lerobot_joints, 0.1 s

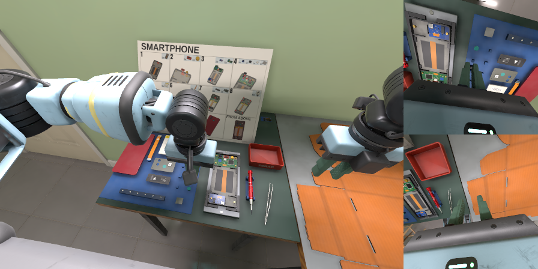R joints 149 55 -111 123 -78 82 66, 436 -242 118, 0 0 -100, -1 -100 0, 30. L joints 122 27 -93 115 88 -87 86, 430 68 43, 0 0 -100, 4 100 0, 6. Torso joints 306. Base. Head 9 49. Camera 222 12 441, 65 10 -75, 15 -99 0
{"right_j1.pos": 149.1, "right_j2.pos": 54.6, "right_j3.pos": -111.0, "right_j4.pos": 123.2, "right_j5.pos": -77.9, "right_j6.pos": 82.2, "right_j7.pos": 65.9, "right_grip.pos": 27, "left_j1.pos": 122.3, "left_j2.pos": 26.5, "left_j3.pos": -93.4, "left_j4.pos": 114.7, "left_j5.pos": 87.5, "left_j6.pos": -86.9, "left_j7.pos": 85.8, "left_grip.pos": 6, "t1.pos": 306.4, "forward.pos": 0.0, "left.pos": 0.0, "turn_left.pos": 0.0, "pan.pos": 8.7, "tilt.pos": 48.6}

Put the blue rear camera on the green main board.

{"right_j1.pos": 148.7, "right_j2.pos": 54.6, "right_j3.pos": -111.2, "right_j4.pos": 123.2, "right_j5.pos": -78.2, "right_j6.pos": 81.9, "right_j7.pos": 65.9, "right_grip.pos": 27, "left_j1.pos": 122.4, "left_j2.pos": 21.3, "left_j3.pos": -93.4, "left_j4.pos": 106.9, "left_j5.pos": 88.2, "left_j6.pos": -86.6, "left_j7.pos": 83.7, "left_grip.pos": 4, "t1.pos": 309.2, "forward.pos": -0.1, "left.pos": 0.0, "turn_left.pos": 0.0, "pan.pos": 8.8, "tilt.pos": 48.6}
